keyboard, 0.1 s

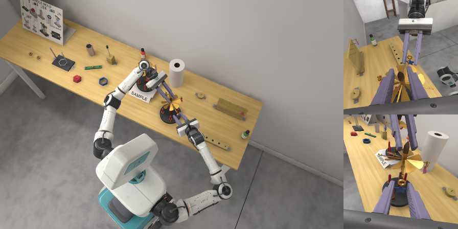R 66 1475 655, -39 53 75, 89 0 46, 32. L 23 1411 741, 61 56 -56, -68 0 -74, 32. Base. Camera 1642, 2 91 41, 100 -2 0

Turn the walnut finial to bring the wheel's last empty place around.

R> x10 L> x23
